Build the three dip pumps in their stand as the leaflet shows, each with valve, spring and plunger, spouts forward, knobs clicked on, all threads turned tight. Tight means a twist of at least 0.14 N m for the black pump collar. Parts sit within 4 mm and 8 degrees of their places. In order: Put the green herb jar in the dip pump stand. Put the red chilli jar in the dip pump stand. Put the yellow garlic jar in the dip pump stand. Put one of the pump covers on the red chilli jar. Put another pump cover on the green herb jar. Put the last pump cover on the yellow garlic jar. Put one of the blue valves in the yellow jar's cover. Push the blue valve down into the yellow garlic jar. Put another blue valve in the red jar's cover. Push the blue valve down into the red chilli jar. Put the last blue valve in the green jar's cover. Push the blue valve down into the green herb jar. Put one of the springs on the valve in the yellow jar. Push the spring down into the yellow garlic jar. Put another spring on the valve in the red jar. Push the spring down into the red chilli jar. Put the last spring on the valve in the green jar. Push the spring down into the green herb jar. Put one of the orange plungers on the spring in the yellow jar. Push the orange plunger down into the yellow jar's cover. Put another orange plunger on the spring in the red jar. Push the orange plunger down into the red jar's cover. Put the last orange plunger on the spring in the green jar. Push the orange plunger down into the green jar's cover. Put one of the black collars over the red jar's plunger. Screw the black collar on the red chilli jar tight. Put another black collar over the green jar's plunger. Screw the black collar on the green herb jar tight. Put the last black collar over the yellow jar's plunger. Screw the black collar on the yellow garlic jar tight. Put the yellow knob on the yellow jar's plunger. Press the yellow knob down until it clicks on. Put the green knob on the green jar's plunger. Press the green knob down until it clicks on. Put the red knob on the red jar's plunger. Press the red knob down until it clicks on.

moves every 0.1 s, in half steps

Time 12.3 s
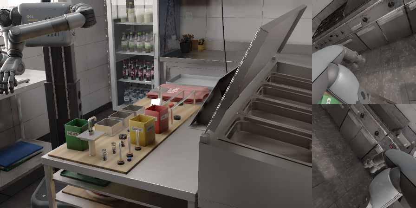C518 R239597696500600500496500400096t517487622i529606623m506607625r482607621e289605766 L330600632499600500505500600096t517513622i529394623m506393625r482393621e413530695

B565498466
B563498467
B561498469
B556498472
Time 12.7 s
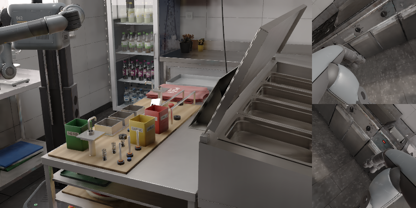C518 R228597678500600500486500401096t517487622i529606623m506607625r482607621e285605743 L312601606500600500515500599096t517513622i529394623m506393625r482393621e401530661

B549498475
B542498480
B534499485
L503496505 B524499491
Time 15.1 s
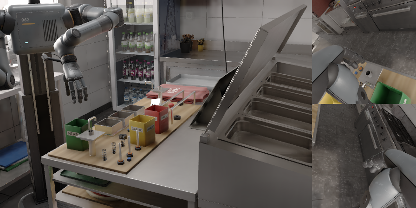C518 R304597599500600500553500415096t517487622i529606623m506607625r482607621e305605685 L415601599500600500448500585096t517513622i529394623m506393625r482393621e448530691

B507500584
B507500582
B506500579
B506500575
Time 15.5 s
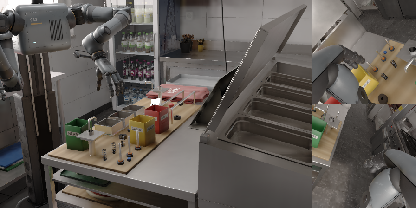C518 R338597594500600500572500430096t517487622i529606623m506607625r482607621e319605677 L446601619500600500429500571096t517513622i529394623m506393625r482393621e456530717

L499498502 B506499570
B506499566
B505499561
B504499555
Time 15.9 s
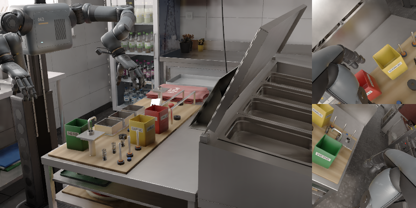C518 R366597595500600500583500445096t517487622i529606623m506607625r482607621e332605672 L467600641500600499417500556096t517513622i529394623m506393625r482393621e459530739

R497500500 L499500498 B504499548
B504499540
L496500498 B503499532
B502499525
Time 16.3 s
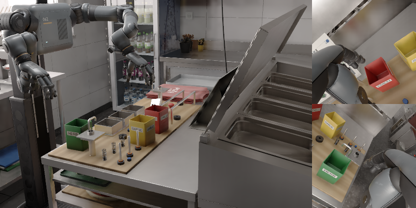C518 R382597598500600500589500455096t517487622i529606623m506607625r482607621e340605671 L477601655500600499411500546096t517513622i529394623m506393625r482393621e458530753

R497500499 B502499516
L498498497 B501499508
R497500499
hold
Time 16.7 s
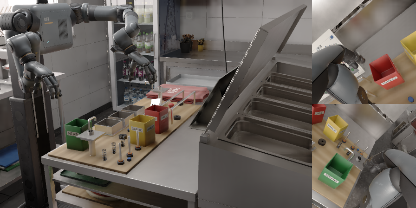C518 R385597599500600500590500457096t517487622i529606623m506607625r482607621e343605671 L479600658500600499410500544096t517513622i529394623m506393625r482393621e457530756

hold
hold
hold
hold
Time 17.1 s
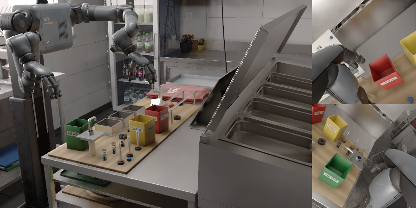C518 R385597599500600500590500457096t517487622i529606623m506607625r482607621e342605671 L479600657500600499410500544096t517513622i529394623m506393625r482393621e457530756

B500500500
L495500499498500504500
L487502498495498507500
L477506497492496514500
L469506495489494520500e502506511
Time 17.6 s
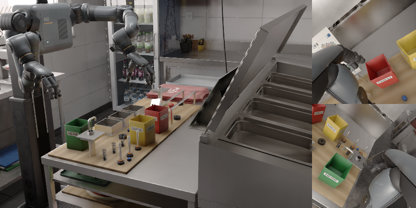C518 R385597599500600500590500457096t517487622i529606623m506607625r482607621e342605671 L476601657494600496410496543096t517513622i529394623m506393625r482393621e457531757

L462504494484492528500e502508515
L454502492479488533500e502512520
L446498490478486538500e501518522
L442492487477484543500e502516527
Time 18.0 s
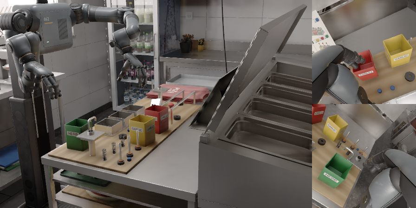C518 R385597599500600500590500457096t517487622i529606623m506607625r482607621e342605671 L465601654472594481409480537096t517513622i529394623m506393625r482393621e457534761

L439484486473480550500e501518530
L438474485469476555500e500522532
L443462484468472560500e499524538
L448450486469468566500e497526539
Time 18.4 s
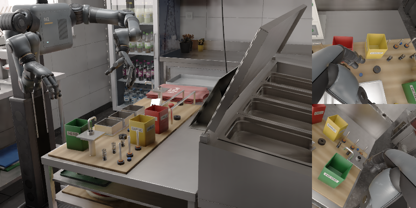C518 R385597599500600500590500457096t517487622i529606623m506607625r482607621e342605671 L451595650444569455417452529096t517513622i529394623m506393625r482393621e457538768

L458436487469464571500e495524544
L471428489469460575500e494524545
L490420494470456580500e491526549
L509414499470452584500e489526553
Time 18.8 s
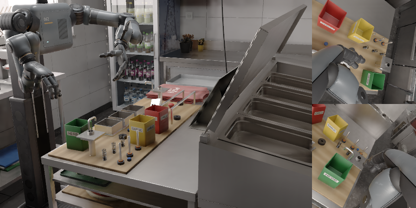C518 R385597599500600500590500457096t517487622i529606623m506607625r482607621e342605671 L444577647436520426447418523096t517513622i529394623m506393625r482393621e456543777

L527416507470450589500e486526552
L549420518472448592500e482528554
L569428527477446596500e481524555
L584442537479444600500e480520553
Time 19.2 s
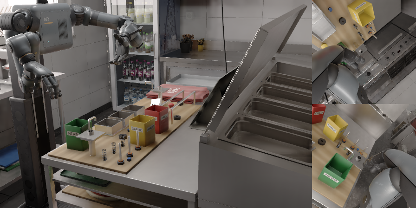C518 R385597599500600500590500457096t517487622i529606623m506607625r482607621e342605671 L456558650474471408501405530096t517513622i529394623m506393625r482393621e453547788

L596460546480444601500e477518552
L599480556484444604500
L595500561486446605500
L587516563487448606500
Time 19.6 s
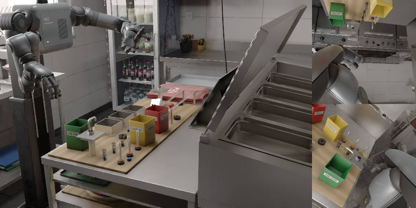C518 R385597599500600500590500457096t517487622i529606623m506607625r482607621e342605671 L479553661540466415551431552096t517513622i529394623m506393625r482393621e448550799

L578526564487452606500
L567530561489454601500
L558530557490456596500e488486528
L550526554493456589500e491482524
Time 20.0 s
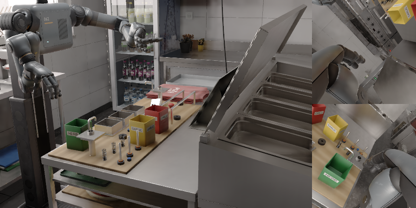C518 R385597599500600500590500457096t517487622i529606623m506607625r482607621e342605671 L496560676578508438563484576096t517513622i529394623m506393625r482393621e445548807

L543522554496458581500e495472519
L543512554498460573500e497464518
L542502557501462566500e497462515
L534494559504462560500
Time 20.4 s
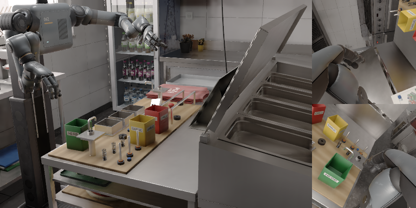C518 R385597599500600500590500457096t517487622i529606623m506607625r482607621e342605671 L505565688576552461537515592096t517513622i529394623m506393625r482393621e444541810

L525488559506464554500
L516482560507468549500
L507478561508470546500
L497476559507472544500
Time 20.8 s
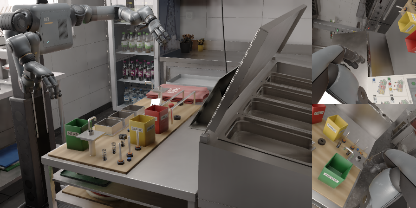C518 R385597599500600500590500457096t517487622i529606623m506607625r482607621e342605671 L508563702557580481506518598096t517513622i529394623m506393625r482393621e442530813

L488474555508476542500
L480470550508480537500
L476468546507484535500
L471468542506486534500e484464512
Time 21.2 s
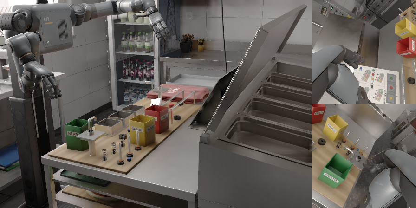C518 R385597599500600500590500457096t517487622i529606623m506607625r482607621e342605671 L504557714534594493487512598096t517513622i529394623m506393625r482393621e439522817

L466468538505488532500e482464513
L466468533504492528500e482470513
L467470531504494523500
L469474527503494521500
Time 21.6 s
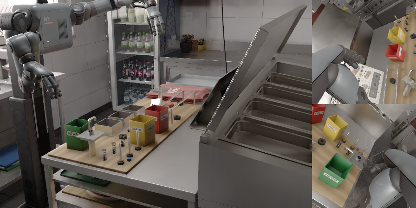C518 R385597599500600500590500457096t517487622i529606623m506607625r482607621e342605671 L496551722514599498478505597096t517513622i529394623m506393625r482393621e435515819

L471476521502496520500
L475480517502498515500
L482484513503500512500
L486486508501500509500
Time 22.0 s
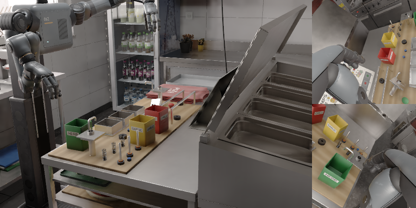C518 R385597599500600500590500457096t517487622i529606623m506607625r482607621e342605671 L490547726502600500476501597096t517513622i529394623m506393625r482393621e433513821

L491492505500500504500
L495496503
L498498501501500502500
L500500500
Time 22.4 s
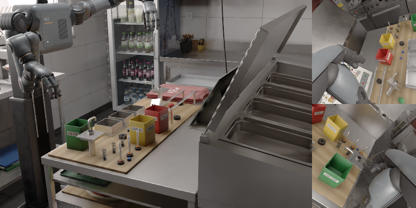C518 R385597599500600500590500457096t517487622i529606623m506607625r482607621e342605671 L488545727500600500476500597096t517513622i529394623m506393625r482393621e432513821

hold
hold
R502498499
R511494498497494499500
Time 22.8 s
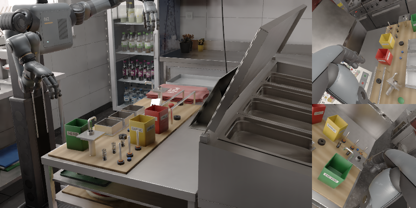C518 R385597599500600500590500457096t517487622i529606623m506607625r482607621e343605671 L489545727500600500476500597096t517513622i529394623m506393625r482393621e433513821

R530484499495488496500
R550472499491480492500e505500469
R569462500487470489500e503498457 Le497494499
R585452504484464488500e509494447
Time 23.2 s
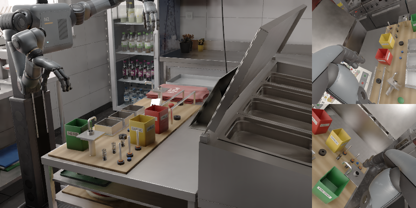C518 R398590599507599492596492475096t517487622i529606623m506607625r482607621e344605665 L489545727500600500476500597096t517513622i529394623m506393625r482393621e433512821

R597444511483456487500e514488436
R605436523481450488500e515484427
R610432536477444488500e517476421
R608432548476440491500e518468416
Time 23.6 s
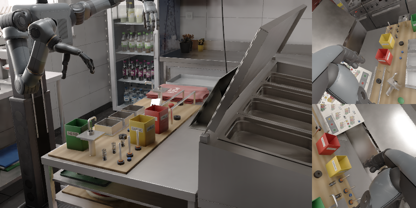C518 R421576604519596482597483515096t517487622i529606623m506607625r482607621e347601649 L489545727500600500476500597096t517513622i529394623m506393625r482393621e432512821

R604434560478438494500e519458408
R594440568477436497500e519446404
R579452570478436501500e517436405
R562466568481440506500e515426406
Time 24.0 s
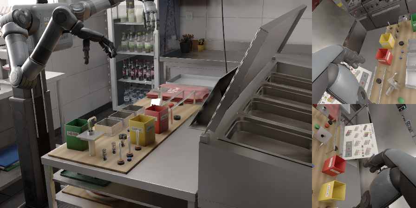C518 R440565618528593477579491560096t517487622i529606623m506607625r482607621e352589628 L489545727500600500476500597096t517513622i529394623m506393625r482393621e432512821

R546478561482444513500e511416411
R529488546485450518500e505404416
R514494529490458522500e497396423
R499498510493468525500e489392433
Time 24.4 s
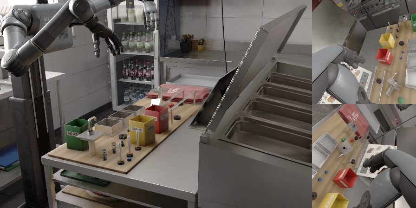C518 R445563627521595475554510584096t517487622i529606623m506607625r482607621e353569610 L489545727500600500476500597096t517513622i529394623m506393625r482393621e432512821

R486498492498476524500e482390444
R476494474502484524500e471390454
R470488460506494522500e466392464
R465480451508502518500e457396474
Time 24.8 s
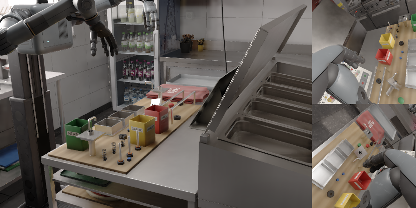C518 R439562620506597478544517588096t517487622i529606623m506607625r482607621e348545600 L489545727500600500476500597096t517513622i529394623m506393625r482393621e432512821

R461472448511508515500e456404484
R459464445513512511500e454414492 Le500500500
R459460445513516506500e453422499
R461458448514518504500e452434505
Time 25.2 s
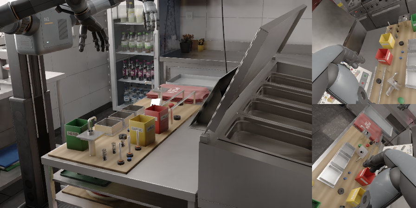C518 R430554609497599487552513585096t517487622i529606623m506607625r482607621e338526597 L489546727500600500476500597096t517513622i529394623m506393625r482393621e432512821

R463458452514518501500e454444508
R467458459512516497500e459454510
R471464466511514496500e462464510
R475470473510514497500e468476509
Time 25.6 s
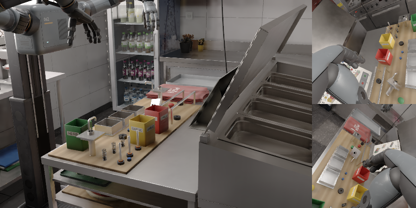C518 R423546601499600497562503579096t517487622i529606623m506607625r482607621e329515599 L488545727500600500476500597096t517513622i529394623m506393625r482393621e432512821

R481476479508510498500e479480507
R488484486505506497500
hold
R499498498
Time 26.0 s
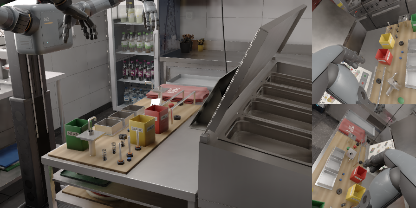C518 R421543598500600500565500576096t517487622i529606623m506607625r482607621e325512601 L488545727500600500476500597096t517513622i529394623m506393625r482393621e432512821

hold
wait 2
R500502500 L500502500
R500510500e500508500 L500508500e498508501
R500520500e500520500 L500520500e498520501
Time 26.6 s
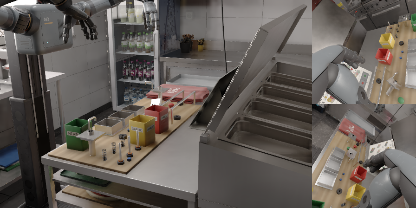C518 R421544598500600500565500576096t517487622i529606623m506607625r482607621e325513601 L489546727500600500476500597096t517513622i529394623m506393625r482393621e432513821

R500528500e500532500 L500528500e498532501
R500538500e500540500 L500538500e500540500
R500548500e500544500 L500546500e498544501
R500554500e497546499 L500554500e499546503
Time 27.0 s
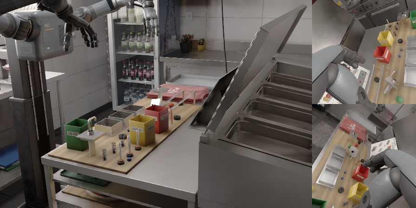C518 R421552598500600500565500576096t517487622i529606623m506607625r482607621e325521601 L489555727500600500476500597096t517513622i529394623m506393625r482393621e432521821

R500548500e497540499 L500548500e499542503
R500540500e498536501 L500540500e498536501
R498536501e500538500 L498538501e498538501
R498536501e500540500 L498536501e498540501
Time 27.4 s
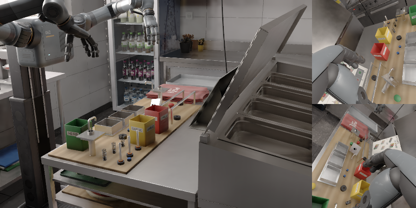C518 R421562598500600500565500576096t517487622i529606623m506607625r482607621e325530601 L489564727500600500476500597096t517513622i529394623m506393625r482393621e432529821

R500540500e500540500 L500538500e500542500
R500540500e500542500 L500540500e500542500
R500544500e500542500 L500544500e498542501
R500544500e500544500 L500544500e498542501
